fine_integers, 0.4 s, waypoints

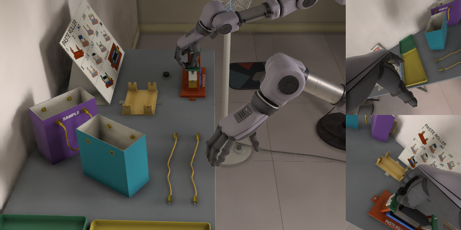R 355 -403 131, -1 1 -100, 98 -21 -1, 18, tips 15 30 124, 22 64 125, 5 62 125, -12 41 57, -27 39 53. L 400 321 287, 0 0 -100, -100 0 0, 96, tips 15 12 123, 26 -105 124, 5 -106 125, -16 -106 122, -40 -102 103. Base. Camera 697 1205 1041, -14 -81 -57, -98 19 -3
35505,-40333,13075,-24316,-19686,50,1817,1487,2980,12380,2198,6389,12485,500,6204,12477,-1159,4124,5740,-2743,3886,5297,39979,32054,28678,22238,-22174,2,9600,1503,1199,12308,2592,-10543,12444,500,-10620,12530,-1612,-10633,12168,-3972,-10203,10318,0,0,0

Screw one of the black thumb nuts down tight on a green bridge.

35646,-40364,13075,-30396,-7797,81,344,1682,4841,11788,2100,5419,12192,500,5308,12112,-1157,4207,5592,-2753,4024,5094,40004,32045,28683,22235,-22174,6,9600,1500,1195,12310,2592,-10540,12445,500,-10616,12531,-1612,-10633,12168,-3972,-10201,10319,-13,-19,1
